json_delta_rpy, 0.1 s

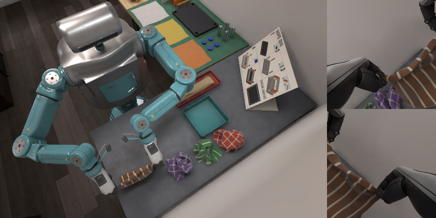R 604 -238 946, 18 0 -98, 98 1 18, 0, tips 14 43 122, 18 55 125, 5 53 123. L 603 -27 945, 18 0 -98, -98 -1 -18, 0, tips 16 -48 122, 23 -54 126, 4 -47 122. Base. Camera 757 -40 1781, -40 19 -90, 51 86 -5

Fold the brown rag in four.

{"right": {"position": {"x": 7.4, "y": -0.5, "z": -3.6}}, "left": {"position": {"x": 7.0, "y": 0.6, "z": -3.4}, "rotation": {"roll": 0.1, "pitch": 0.7, "yaw": 0.0}}}
